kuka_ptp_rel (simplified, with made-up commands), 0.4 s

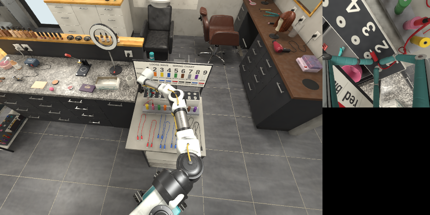R joints 82 42 -101 51 86 -69 -58, 711 -530 993, 10 -13 -99, 36 93 -9, 21, tips 0 -17 168, 14 9 168, -15 8 167. Torso joints 532. Base. Head -42 57. Camera 29 -57 2043, 40 -35 -85, -66 -75 0

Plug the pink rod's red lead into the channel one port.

PTP_REL {A1 -1.00, A2 -1.07, A3 0.43, A4 -2.30, A5 0.22, A6 0.58, A7 -1.18}
GRIP(6.8)
SET_thumb({thumb_x 0.0, thumb_y 3.8, thumb_z -0.5})
SET_index({index_x -3.6, index_y -3.0, index_z 0.0})
SET_middle({middle_x 5.0, middle_y -2.5, middle_z -0.1})
